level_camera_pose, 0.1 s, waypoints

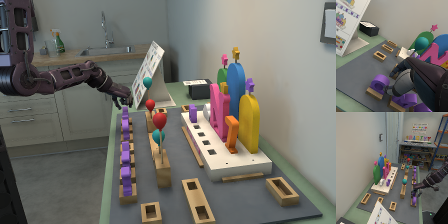R -189 364 1047, 3 96 27, 99 -7 14, 16, tips 13 19 105, 13 59 105, 5 36 62, -9 34 55, -18 33 50. Base. Camera 463, -2 36 93, 100 6 0
R453591512503596527599493514016t500500500i500500500m500500500r500500500l500500500 B500500500

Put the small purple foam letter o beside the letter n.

R453596512503596527599493514008t500505500i500494500 B501501501
